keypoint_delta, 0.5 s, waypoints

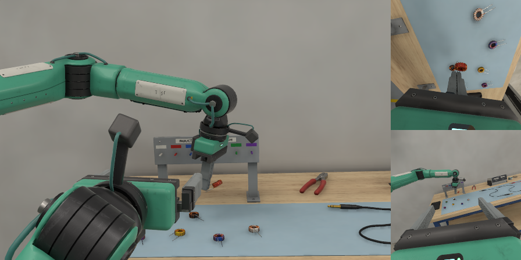R -67 205 637, 19 7 98, 98 3 -20, 110. L 5 393 1179, -20 98 5, -39 -3 -92, 0. Camera 485, -1 21 98, 100 4 0

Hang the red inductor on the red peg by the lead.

R500500500500500500500500500 L414485495592502473565504484
